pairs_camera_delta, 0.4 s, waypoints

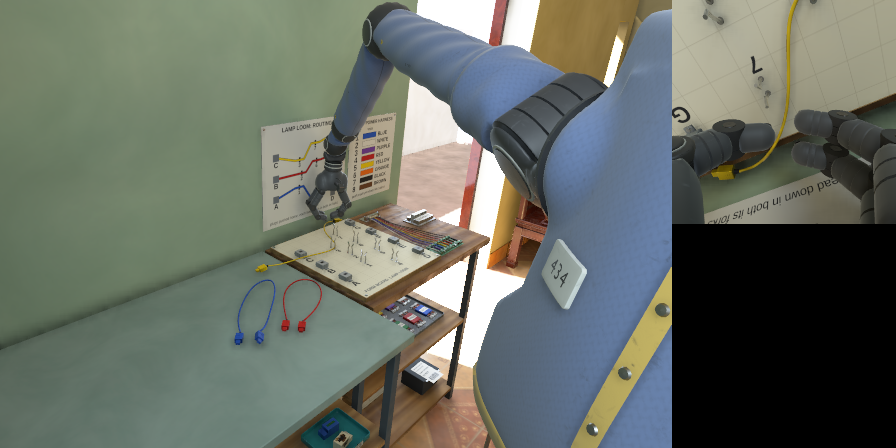R -29 -22 1592, -11 90 43, -94 5 -34, 15, tips 0 -19 158, 15 18 160, -15 18 160. Base. Camera 684, 5 -92 -40

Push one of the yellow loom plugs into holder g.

position x=-2 y=+2 z=+1 rotation rx=-0.2 ry=+2.2 rz=+0.4 grip=+1 thumb thumb_x=+0 thumb_y=+0 thumb_z=+0 index index_x=+0 index_y=+0 index_z=+0 middle middle_x=+0 middle_y=+0 middle_z=+0 | base forward=+0 left=+0 turn_left=+0.0
